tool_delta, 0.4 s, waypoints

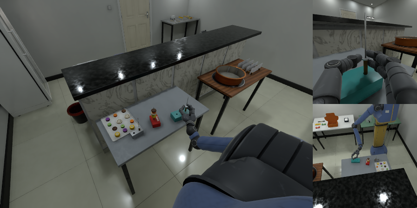R 258 848 890, 2 4 100, 100 9 -2, 11, tips 0 -19 176, 15 11 178, -15 18 177. Base. Head -38 42. Camera 956, 0 67 74, 100 0 0

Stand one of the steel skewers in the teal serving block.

R491501500501500500489t500509497i500493497m500492497
